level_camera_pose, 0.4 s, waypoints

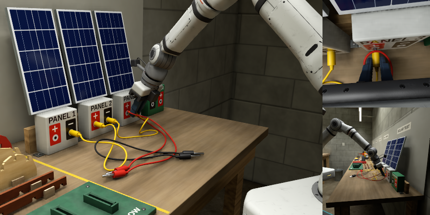R -79 321 1104, -40 89 24, 55 2 84, 15. Camera 375, 1 26 96, 100 -3 0
R480580526460589524555502584015

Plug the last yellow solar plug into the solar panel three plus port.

R475580529459588526555501583000
